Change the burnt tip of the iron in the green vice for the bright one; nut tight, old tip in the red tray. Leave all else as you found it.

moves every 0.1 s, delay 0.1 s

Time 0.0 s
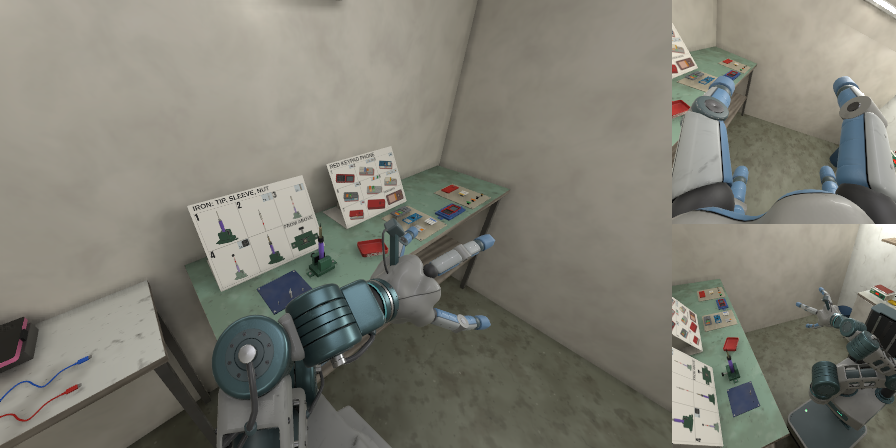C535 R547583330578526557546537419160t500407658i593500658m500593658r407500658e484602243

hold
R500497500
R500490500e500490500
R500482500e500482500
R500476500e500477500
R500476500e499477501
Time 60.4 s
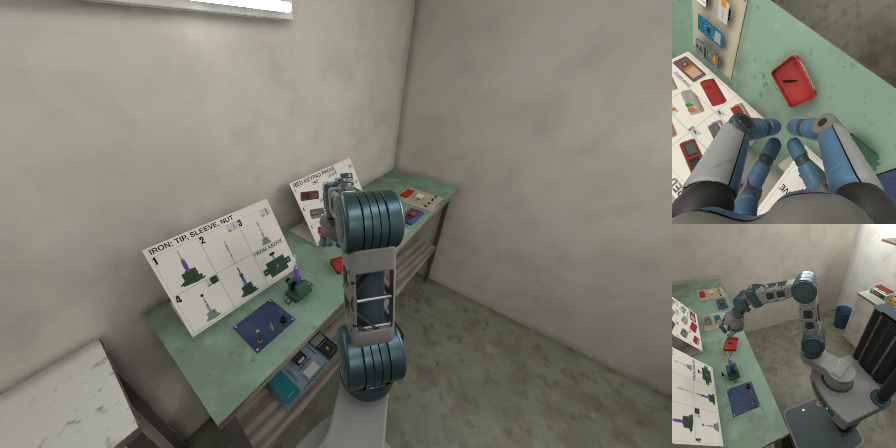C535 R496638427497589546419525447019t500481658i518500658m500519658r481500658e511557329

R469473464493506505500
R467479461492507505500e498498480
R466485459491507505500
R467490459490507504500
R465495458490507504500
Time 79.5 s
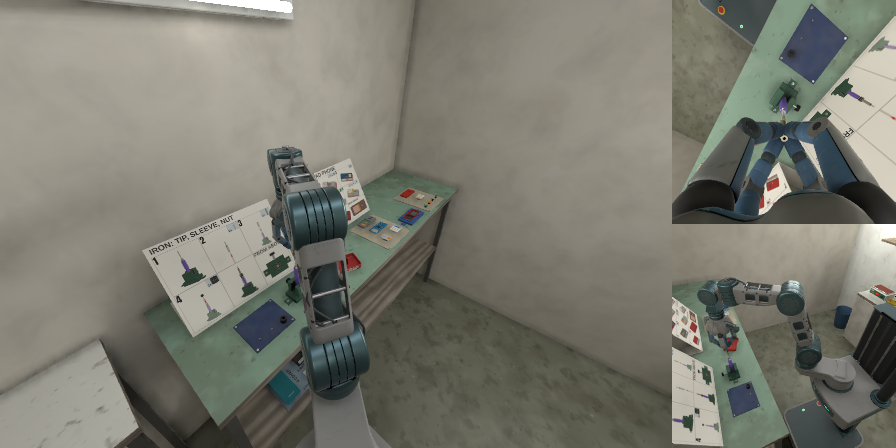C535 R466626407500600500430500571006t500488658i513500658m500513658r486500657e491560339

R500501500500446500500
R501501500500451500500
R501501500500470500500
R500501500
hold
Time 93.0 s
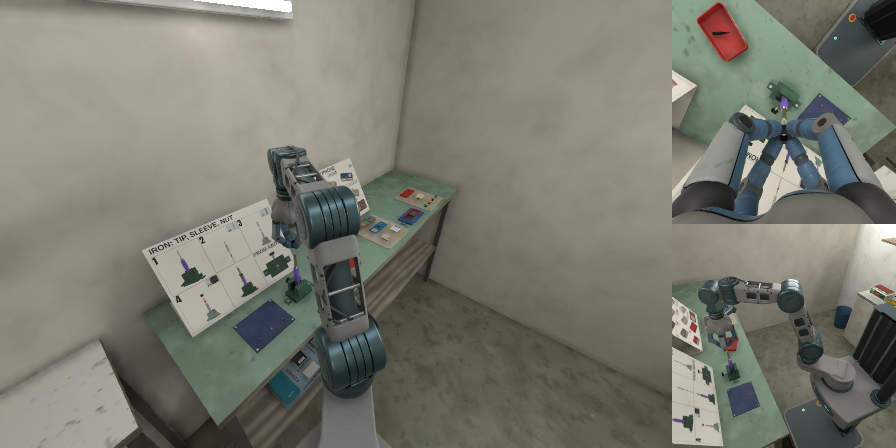C535 R466625407499600500425500434015t500483656i517500657m500516657r484500657e495561341

hold
R500508500i478500487m501479488r521500488
R500516500
R500519500
R500518500
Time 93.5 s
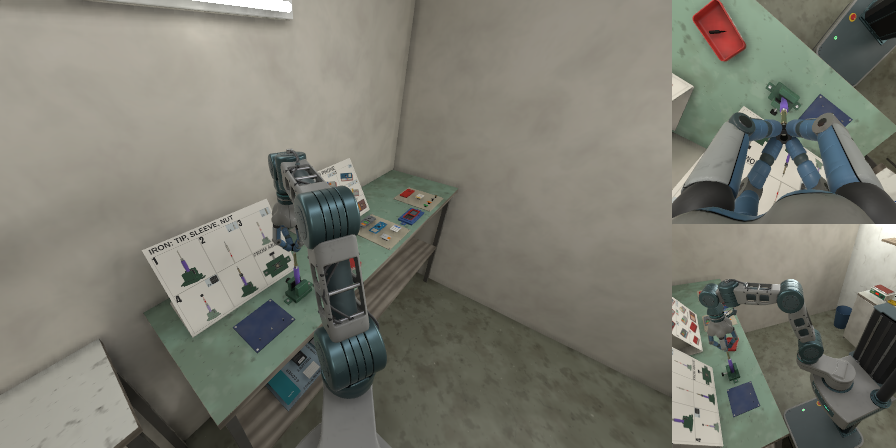C535 R466630408499600500425499434015t500483656i517500657m500516657r484500657e495561342

R500515500
R500511500
R500506499
Rm501479488
Rm501479488
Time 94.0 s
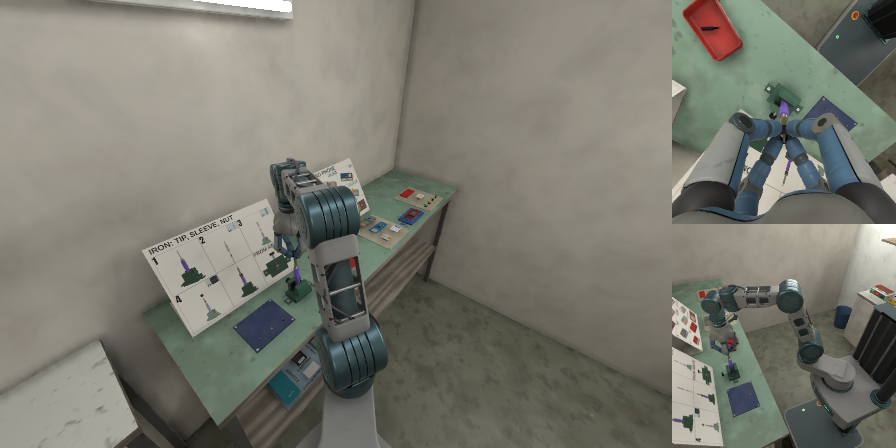C535 R466636407499600500425500434015t500483656i517500657m500516657r484500657e495562342

Rm501479488
Rm501479488
R500500500m501479488
R500501500500503500500m501479488
R500501500500520500500m501479488
R500500500500538500500m501479488
R500500500500549500500m501479488
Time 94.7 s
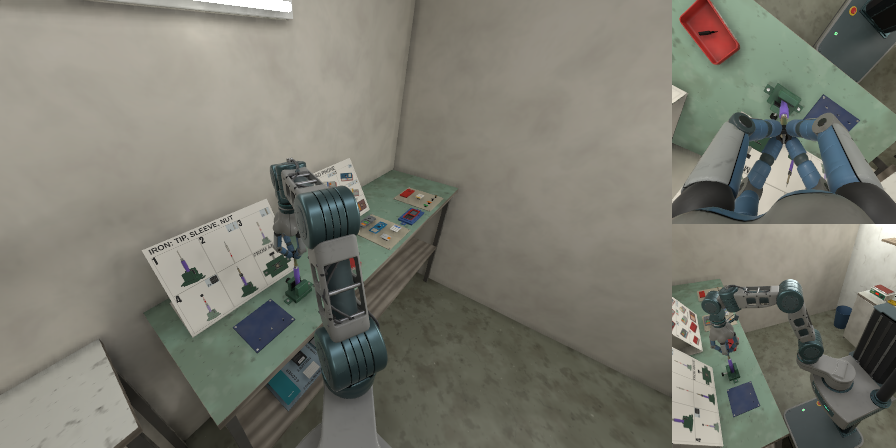C535 R466636407499600500417500444015t500483656i517500657m500516657r484500657e495561342

R500501500500553500500m501479488
R500501500500554500500m501479488e496499499
R500501500500554500500m501479488
R500501500500554500500m502479488
R499501500500554500500m502479488
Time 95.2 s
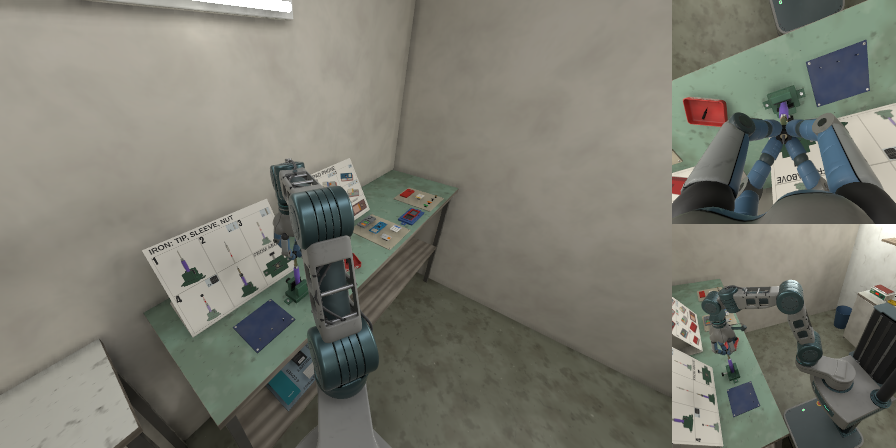C535 R466636407500600501406499534015t500483656i517500657m500516657r484500657e493561341

R500501500500552500500m502479488
R501501500500547500500m502479488
R501501500500529500500m502479488
R500500500500511500500i477500487m502479488
Rm502479488
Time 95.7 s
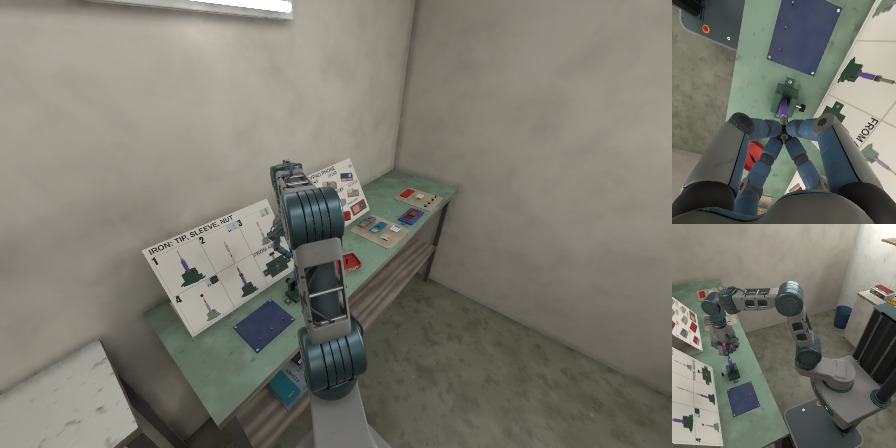C535 R466637408500600501462499593015t500483656i517500657m500516657r484500657e489560340

Rm502479488
Rm502479488
R499500500500491500500m502479488
R500500500500478500500m502479488
R500500500500465500500m502479488
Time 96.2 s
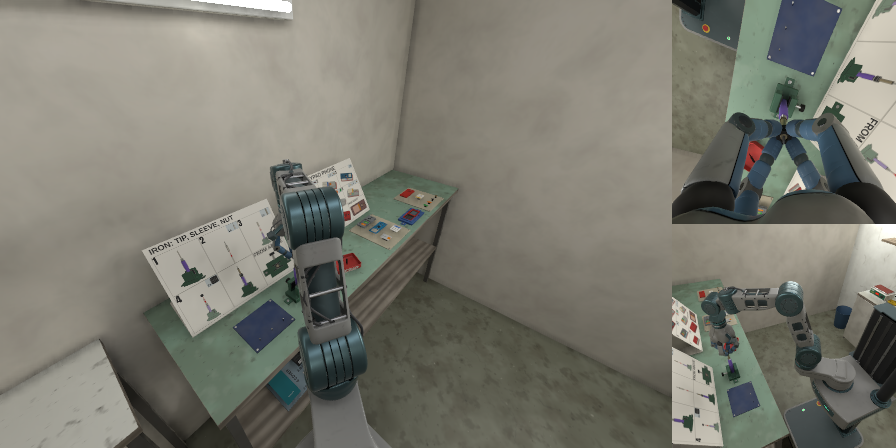C535 R466637408500600501455499590015t500483656i517500657m500516657r484500657e489560340

R500500500500456500500m502479488
R500500500500451500500m502479488
R500500500500450500500m502479488
R500500500500450500500m502479488r521499488
R499500500500450500500m502479488r521499488
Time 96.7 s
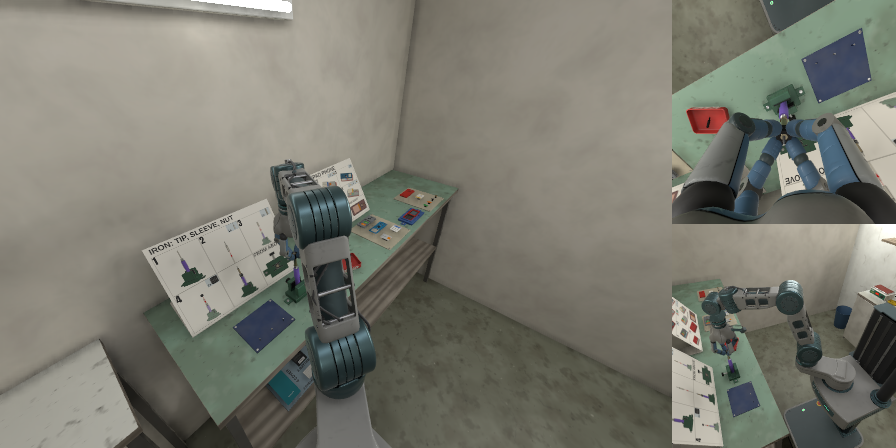C535 R466637408500600501404499527015t500483656i517500657m500516657r484500657e492561341

R499500500500449500500m502479488r521499488
R500500499500449500500m502479488r521499488
R500500499500455500500m502479488r521499488
R500500500500464500500m502479488r521499488
R500500500500475500500m502479488r521499488
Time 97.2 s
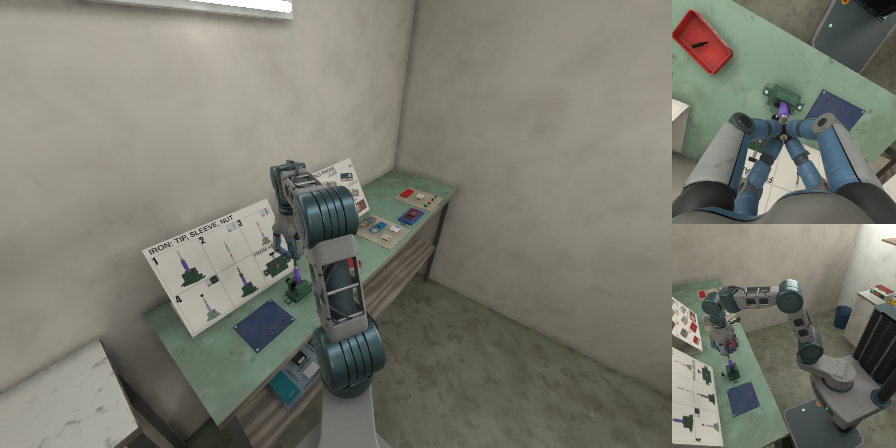C535 R466637407499600500417499443015t500483656i517500657m500516657r484500657e495561342

R500501500501486500500m502479488r521499488
R500503500501490500500m502479488r521499488
R500505500500488500500i477499486m502479488r521499488
R500507500500484500500i477499486m502479488r521499488
R500507500500482500500m502479488r521499488
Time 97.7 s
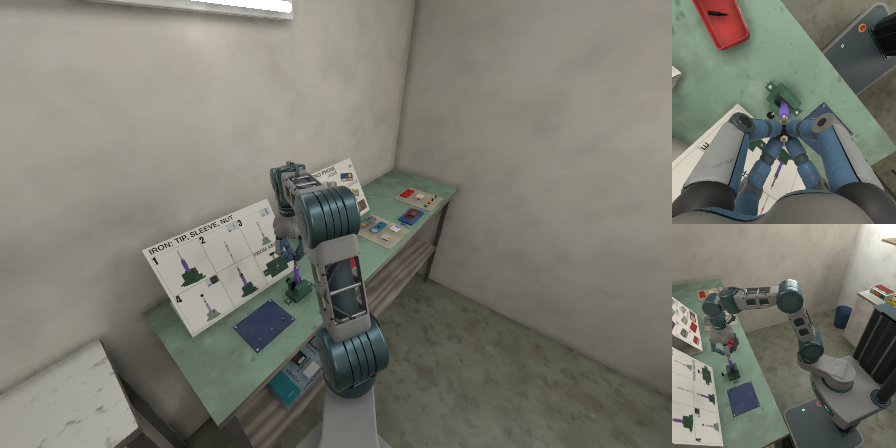C535 R466639407500600500437500422015t500483656i517500657m500516657r484500657e496562342

R500507499500482500500i477499487m502479488r521499488
R500508500500482500500i477499487m502479488r521499488
R500508500500481500500i477499487m502479488r521499488
R500507500500481500500i477499487m502479488r521499488
R501507500500482500500i477499487m502479488r521499488
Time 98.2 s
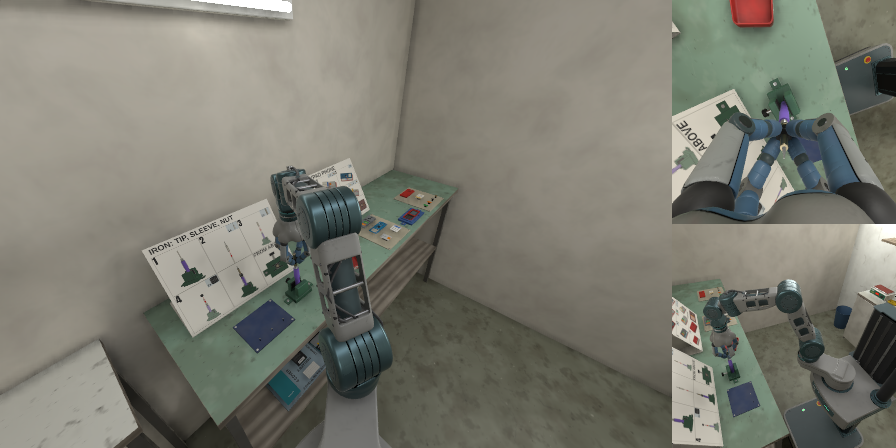C535 R466643407500600500468500405015t500483656i517500657m500516657r484500657e496562344

R500507500500482500500i477499487m502479488r521499488
R500507500500483500500i477499487m502479488r521499488e505503503
R500506500500484500500i477499487m502479488r521499488
R501504500500487501500i477499487m502479488r521499488
R500503499500491501500i477499487m502479488r521499488
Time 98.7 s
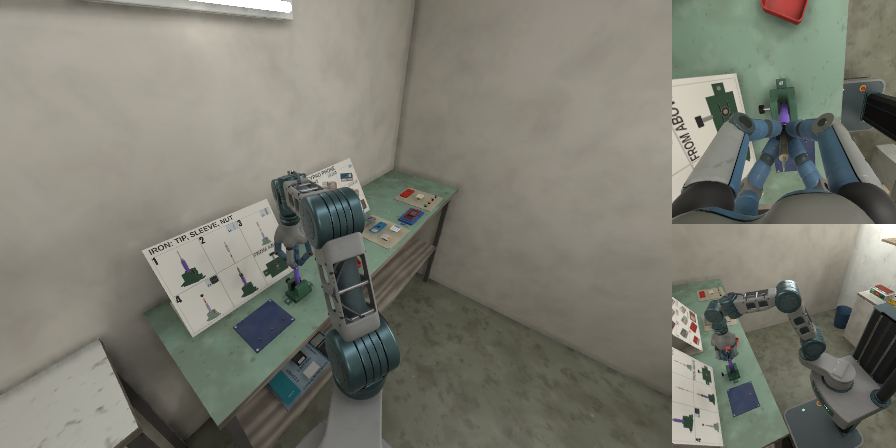C535 R466646407500600500498500400015t500483656i517500657m500516657r484500657e497564345

R500501500500495500500i477499487m502479488r521499488
R500501500i477499487m502479488r521499488
Ri477499487m502479488r521499488
Ri477499487m502479488r521499488
Ri477499487m502479488r521499488
R499501500500510500500i477499487m502479488r521499488
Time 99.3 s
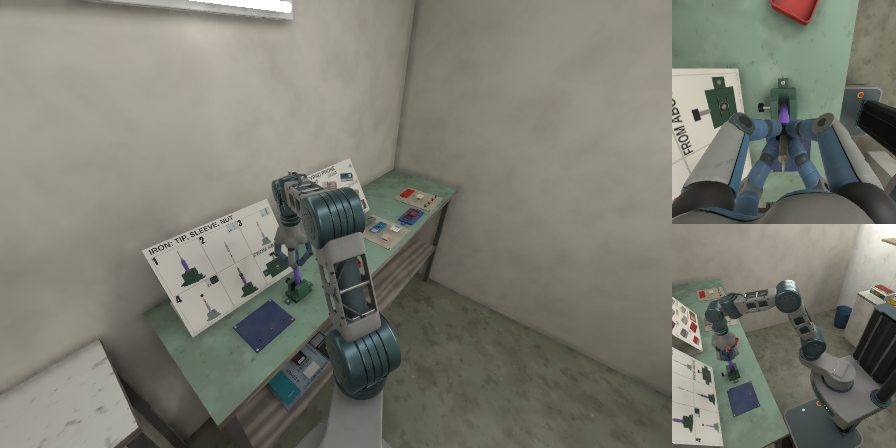C535 R466647407500600499505500400015t500483656i517500657m500516657r484500657e498564345

R499501500500524500500i477499487m502479488r521499488
R500501500500538500500i477499487m502479488r521499488
R500501500500549500500i477499487m502479488r521499488
R500501500500554500500i477499487m502479488r521499488
R499501499500556500500i477499487m502479488r521499488
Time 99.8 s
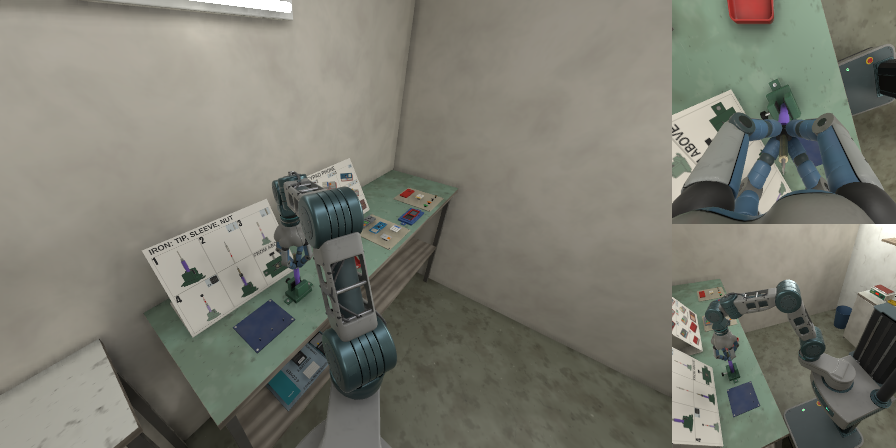C535 R466647407499600500447500415015t500483656i517500657m500516657r484500657e496563344

R499501499500556500500i477499487m502479488r521499488
R500501499499555500500i477499486m502480488r521499488
R500501499499555500500i477499486m502480488r521499488
R499501499499556500500i478499487m502480488r521499488
R499501499500556500500i478499487m502480488r521498488
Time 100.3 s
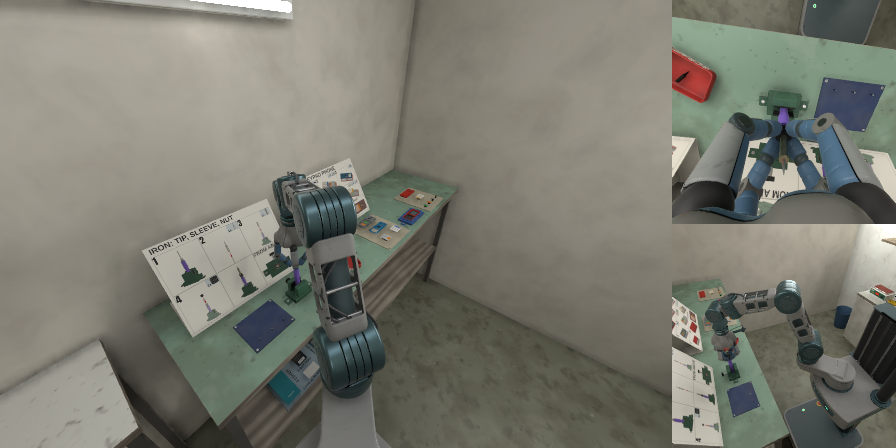C535 R466647407499600501401499489015t500483656i517500657m500516656r483500657e494562343

R499501499500555500500i478498487m502480489r522498488
R499501499499555500500i478498487m502480489r522498488
R499501499499555500500i478498486m502480488r522498487
R499501499499555500500i478498487m502480488r522498487
R499501499500555500500i478498487m502480488r522498487e495500499
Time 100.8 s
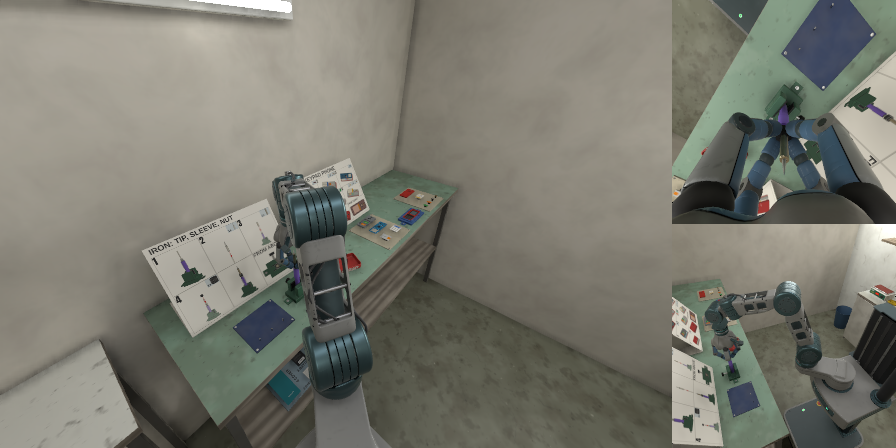C535 R466647407500600501439499579015t500483656i516500656m500516657r483500657e490561342

R499501499500555500500i478498487m502480488r522498487
R499501499500555500500i478498487m502480488r522498487
R499501499499555500500i478498487m502479488r522498487
R499501499499555500500i478498487m502479488r522498487
R499501499500555500500i478498487m502479488r522498487
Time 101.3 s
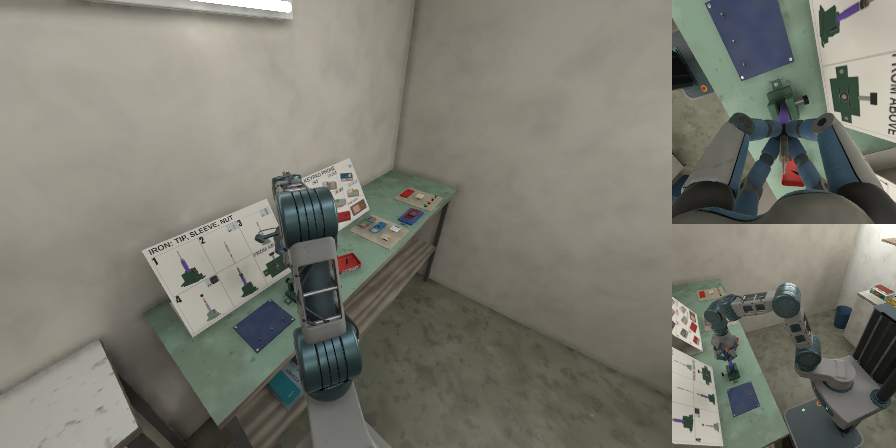C535 R466647407500600500534500594015t500483656i516500656m500516657r483500657e486561341

R499501499500555500500i478498487m502479488r522498487
R499501499500555500500i478498487m502479488r522498487
R499501500500555500500i478498487m502479488r522498487
R499501500500555500500i478498487m502479488r522498487
R499501500500555500500i478498487m502479488r522498487
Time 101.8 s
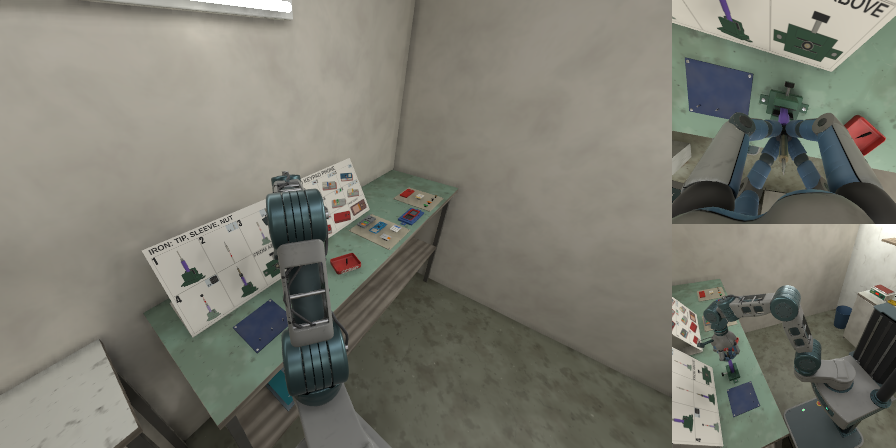C535 R466647407500600500598500521015t500483656i517500656m500516657r483500657e482562340

R499501500500556500500i478498487m502479488r522498487
R499501500500555500500t500510495i480498489m502481489r520498489
R499501500500549500500t500504498i491499496m501491496r509499496
R499501500500540499500t500499500i501500500m500501500r499500500
R499501500500516499500t500497500i502500500m500503500r497500500
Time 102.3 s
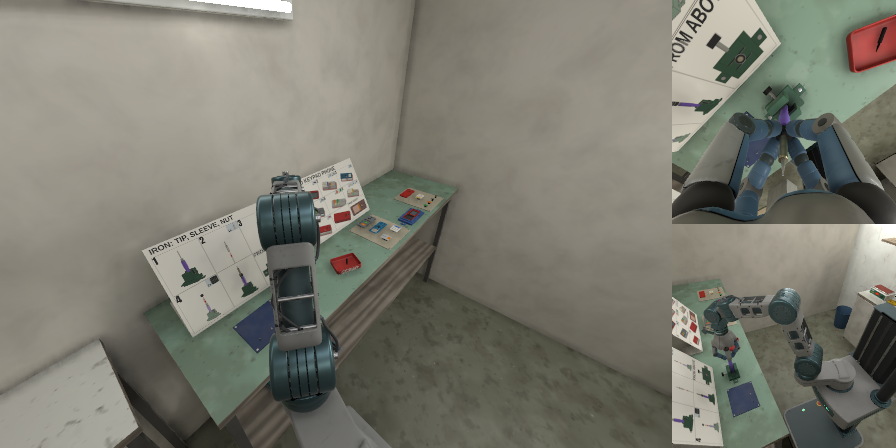C535 R466647407499600499572500431015t500483656i517500657m500517657r483500657e479562340

R499501500500487500500t500496500i504500500m500504500r496500500
R499501500500465500500e507498501
R500500500500452500500i502500499
R501500500500447500500
R500500500500446501500i501500500m500502500r498500500
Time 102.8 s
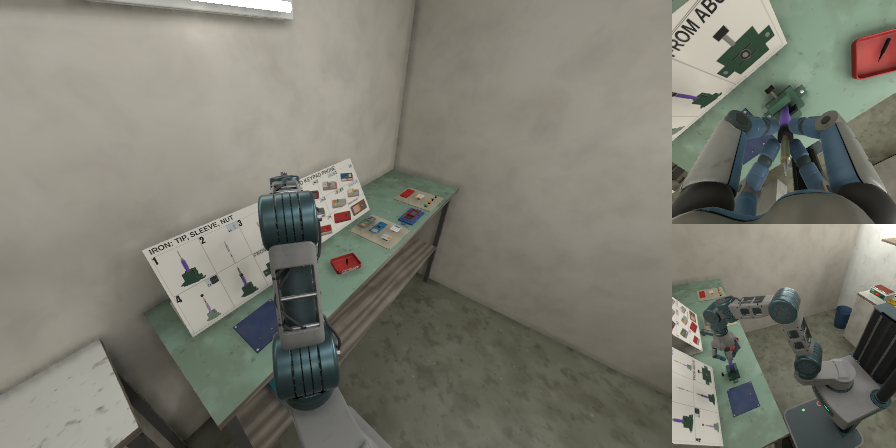C535 R466647407501600499592499461024t500478657i522500657m500521657r479500657e480562340

R500500500500445501500t500499501r497500500
R500500500500445500500i502500501m500502500
R500500500500446500500t500499501
R500500500500446500500t500499500
R501500500500446500500
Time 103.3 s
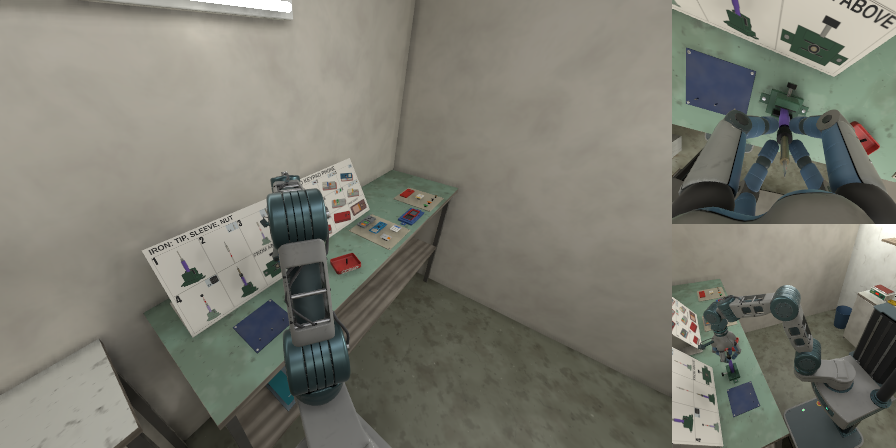C535 R466647407501600500588500548027t500477658i523500657m500523657r476500657e483561341

R500500500500446500500
R499500500500446500500
R500500500500446500500
R500500500500445500500
R500500500500445500500
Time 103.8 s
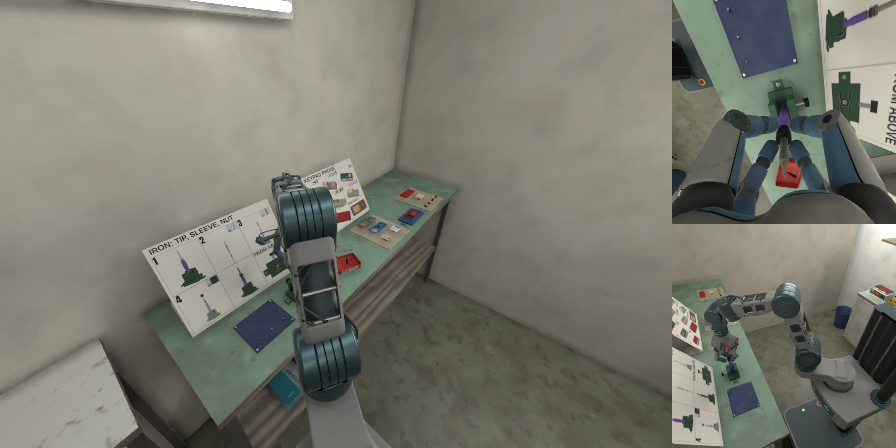C535 R466647407501600501497499600028t500476657i524500657m500523657r476500657e488561341

R500500500500446500500
R500500500499446500500e510502504
R500500500500446500500
R501500500500446500500
R500500500500446500500
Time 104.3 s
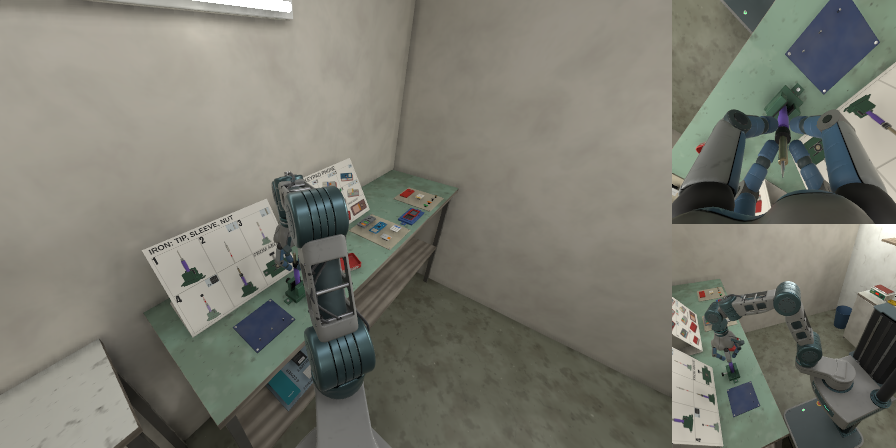C535 R466647407500600501414499551028t500476657i524500657m500523657r476500657e492562342

R500500500500446500500
R500500500500446500500
R500500500500445500500
R500500500500445500500
R500500500500446500500
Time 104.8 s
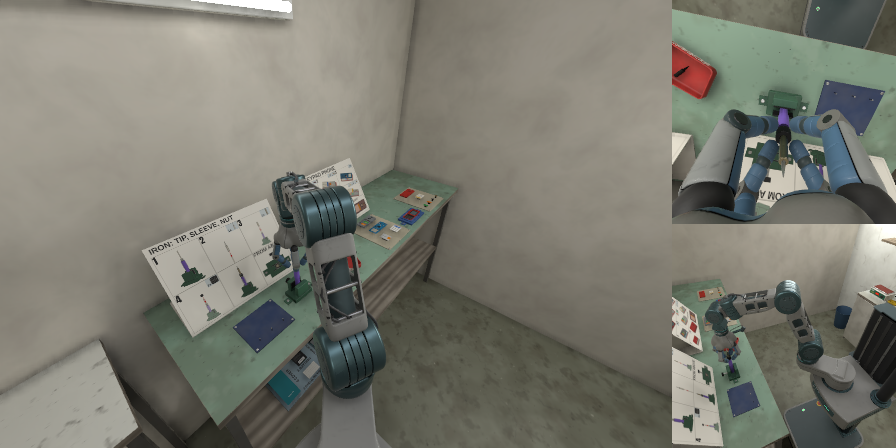C535 R466647407499600500407500464028t500476657i524500657m500523657r476500657e494562344

R500500500500446500500
R500500500500446500500t500502500i498500500m500499500r502500500
R500500500500452500500t500505500i496500500m500496500r505500500
R500500500500460500500i495500500
R500500499500475500500t500505500i495500500m500496500r505500500
